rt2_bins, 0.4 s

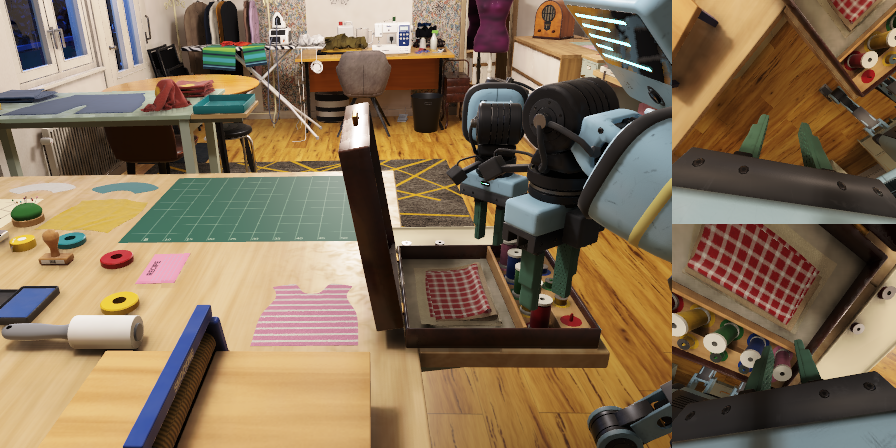R 445 -73 84, 0 -1 -100, 69 -72 1, 29. L 455 300 182, 0 -1 -100, -84 -54 0, 42. Base. Camera 652 885 523, 7 -91 -40, -100 -6 -3

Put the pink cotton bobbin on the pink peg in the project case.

0 156 87 127 128 129 182 187 128 128 128 128 128 128 157 128 128 128
